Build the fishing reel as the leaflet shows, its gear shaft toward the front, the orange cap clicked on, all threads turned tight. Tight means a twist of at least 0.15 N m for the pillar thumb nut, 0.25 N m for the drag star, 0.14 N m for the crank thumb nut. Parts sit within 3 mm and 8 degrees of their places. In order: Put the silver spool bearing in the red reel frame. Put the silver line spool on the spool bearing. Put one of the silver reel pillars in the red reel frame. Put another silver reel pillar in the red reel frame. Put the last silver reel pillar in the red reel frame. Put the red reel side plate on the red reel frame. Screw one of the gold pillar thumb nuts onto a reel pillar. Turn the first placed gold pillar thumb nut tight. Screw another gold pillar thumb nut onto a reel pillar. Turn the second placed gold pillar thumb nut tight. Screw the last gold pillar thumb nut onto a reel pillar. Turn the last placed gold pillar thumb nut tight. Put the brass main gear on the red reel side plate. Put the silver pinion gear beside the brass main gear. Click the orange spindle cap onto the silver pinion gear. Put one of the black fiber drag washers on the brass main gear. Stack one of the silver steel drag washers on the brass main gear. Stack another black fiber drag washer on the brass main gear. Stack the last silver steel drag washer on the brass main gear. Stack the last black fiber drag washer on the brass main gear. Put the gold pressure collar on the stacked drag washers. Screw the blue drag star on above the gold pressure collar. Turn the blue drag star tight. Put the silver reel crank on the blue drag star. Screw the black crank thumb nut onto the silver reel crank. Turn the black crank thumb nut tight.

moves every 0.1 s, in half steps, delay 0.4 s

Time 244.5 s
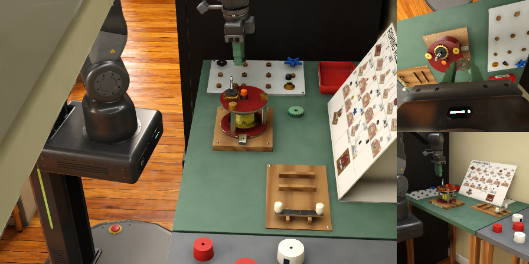C536 R518720625505600499517500599032e435613623

hold
hold
hold
hold
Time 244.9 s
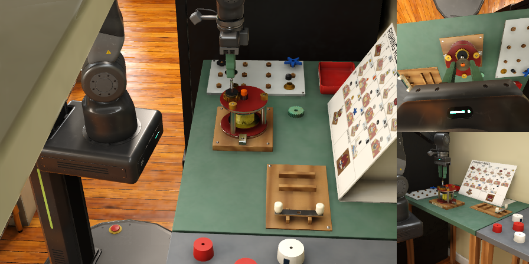C536 R513721615500600500510500599032e435613622

R500500500
hold
R502500501
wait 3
R498508499
R498514499
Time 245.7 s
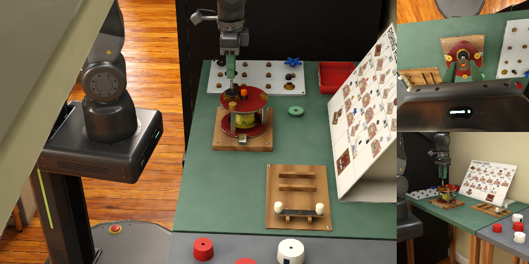C536 R513721615500600500510500599032e436613622

R498518499
R500518500
R500520500
R499522502
